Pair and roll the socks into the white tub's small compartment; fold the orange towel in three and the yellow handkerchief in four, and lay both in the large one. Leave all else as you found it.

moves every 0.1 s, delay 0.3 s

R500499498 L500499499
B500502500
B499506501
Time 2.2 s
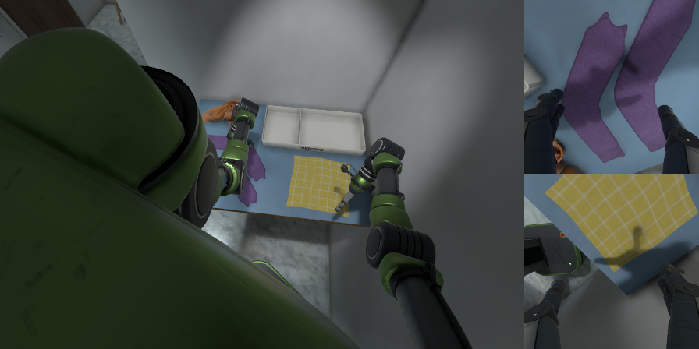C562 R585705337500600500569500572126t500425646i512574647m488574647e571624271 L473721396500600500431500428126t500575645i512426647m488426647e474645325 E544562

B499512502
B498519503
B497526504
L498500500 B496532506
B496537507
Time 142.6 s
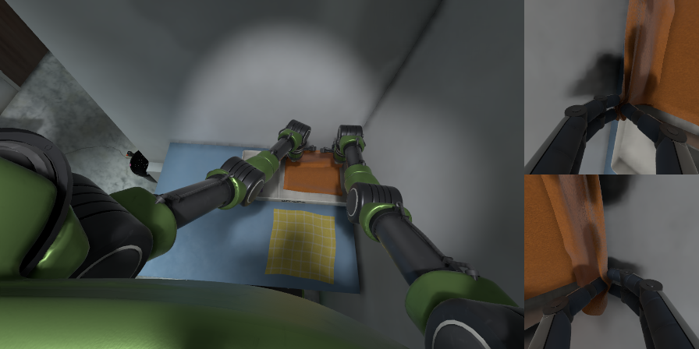C563 R584724391512579560501439580000t500485644i512502646m488501645e566631294 L535724394508579560499560420002t500521644i512503645m488502645e486632309 E515563

R497527465494500500500 L496527465494500500500
R497524464492500500500 L496525464492500500500
R497522462490500501500 L496522463490500500500
R497519462489500501500 L496519462488501501500
R497516463488501501500 L497515464488500501500
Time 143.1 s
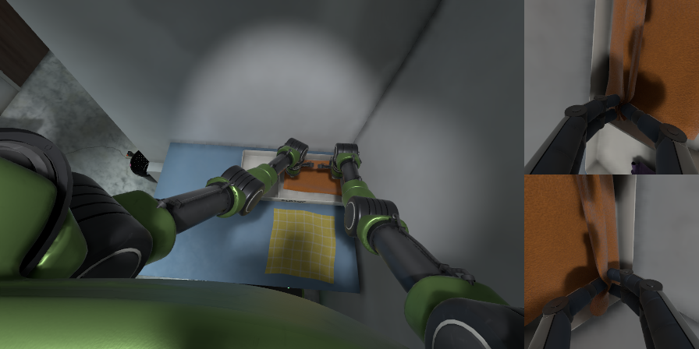C563 R583736378512582556502444583000t500485644i512502646m488501645e565637287 L535736381508582556498556417002t500521644i512503645m488502645e485636305 E515563

R497512467487501501500 L497511467487500501500
R498509471487501501500m500492496 L497509470488500501500
R498505479t500507498i500495497m500498498 L497505479491501500500t500491498i500502498m500502498
R499502488495500500500t500499500i500508499m500510500 Lt500496500i500488501m500488501
Rt500494501i500517500m500518501 L498500495497500500500t500500501i500479501m500482501
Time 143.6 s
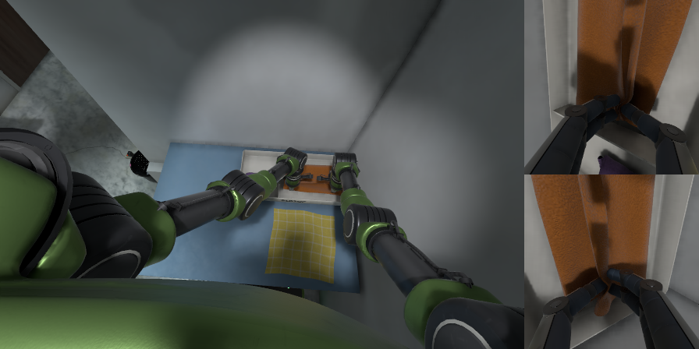C563 R582744364511591541503458591000t500485644i512502646m488501645e565639285 L534743367507591541497542409002t500521644i512503645m488502645e486637304 E515563

Rt500492502i500518500m500518501 Lt500502501i500480501m500480501
Rm500513501 L499498499i500484501m500484501
Rt500497501i500506501m500506501 Li500492501m500491501
Li500497500m500497500
R499498498 L499498498
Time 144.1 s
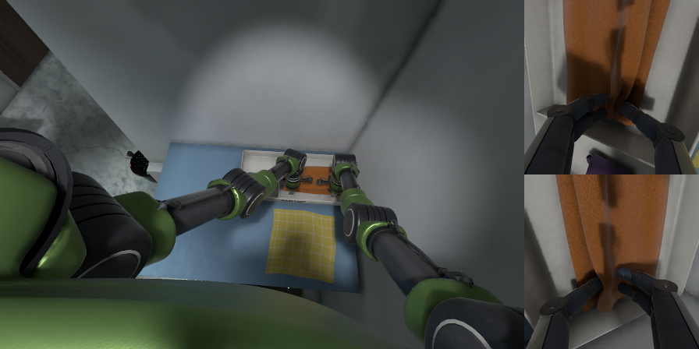C563 R582744361511592537503462593024t500478645i512520646m488519646e565639285 L534744364507593537497537407023t500521645i512482646m488482646e486636305 E515563

R499494492 L499495492
R498489485 L498490485
R498486479 L497486479
R498483476t500497500i500502500m500502500 L497483475t500503500i500498500m500497500
R496479472 L495479473501501500500
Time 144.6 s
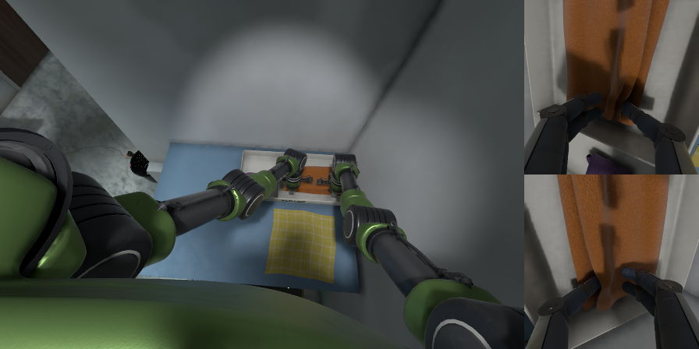C563 R582743359511592537503463593027t500478646i512522647m488522647e564641281 L534744362507593536497537407026t500522645i512479646m488479646e484639301 E515563

R495475468500501501500i500502500 L492475470t500504500i500496500m500496500
R493475460500502501500t500497500i500504500m500504500 L488475464501502500500t500504500i500496500m500496500
R492478452500502501500i500503500m500503500 L485477456500502500500i500496500
R490484444500502501500t500496500i500504500m500505500 L483483449500502500500t500504500i500496500m500496500
R489488439499502501500t500498500m500502500 L482488444499502501500t500504500i500496500m500496500
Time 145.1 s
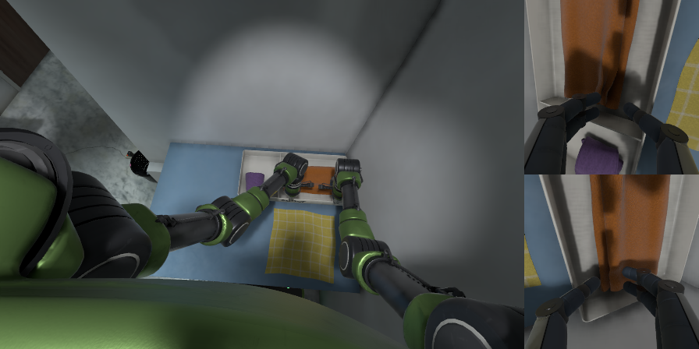C563 R580735349510592537504463593033t500475646i512524647m488524647e562651263 L532735352507593537496537407034t500526645i512475646m488475646e474649286 E515563

R488494437498502502500t500496500i500504500m500504500 L481494442498502501500
R488498437497502502500t500498500i500502500m500502500 L481498442497502501500t500503500i500497500m500497500
R489503437496502502500t500496500i500504500m500504500 L481503442496503501500t500503500i500497500m500497500
R489506438495502502500t500498500i500502500m500502500 L481507443495503502500t500503500i500496500m500496500
R490511440494502503500t500496500i500504500m500504500 L482511445493503502500
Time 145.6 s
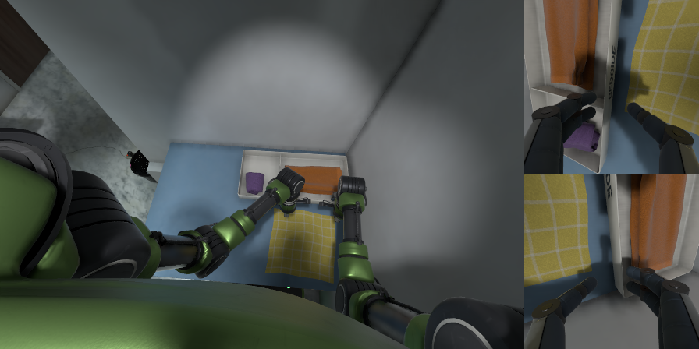C563 R577731325510593535508464593042t500470646i512529647m488529647e558656238 L525730331508593535493536407044t500531645i512470646m488470646e460655269 E515563

R490515443492502504500t500498500i500502500m500502500 L482515448491502503500t500502500
R492519453489502504500t500497500i500503500m500503500 L486519457489502503500
R493522465487502504500 L489522469487502503500
R496518480490502503500 L494518482490502502500
R498511490494501502500 L497510492
